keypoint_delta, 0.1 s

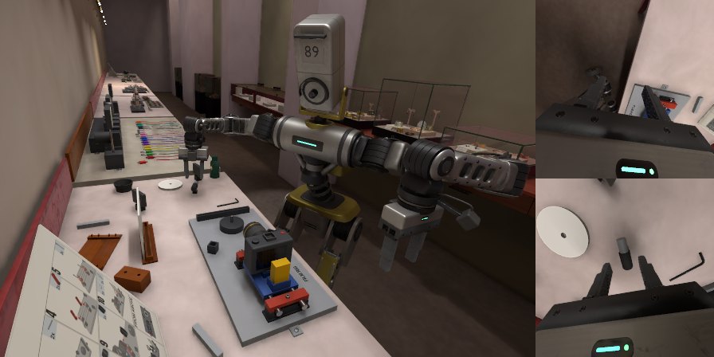R -270 453 1086, -1 100 0, 100 1 6, 47. L 285 346 463, 0 100 0, -89 0 -45, 64. Base. Camera 1354, 3 38 92, 100 -7 0

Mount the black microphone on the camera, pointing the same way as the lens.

R499503500501500499501500500 L500500500
